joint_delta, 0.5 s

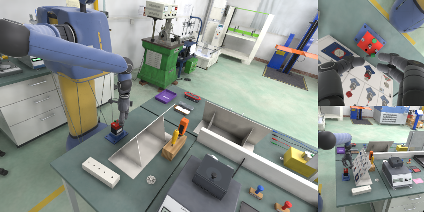R joints 110 41 -116 119 -72 7 39, 663 -207 132, -1 0 -100, -60 80 0, 30, tips 0 -27 158, 15 26 161, -15 25 160. Torso joints 703. Base. Camera 1223 -786 826, -40 72 -57, 80 57 15

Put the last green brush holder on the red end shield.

R492500498499504492493500t500500501i500500500m500500500 B500500500
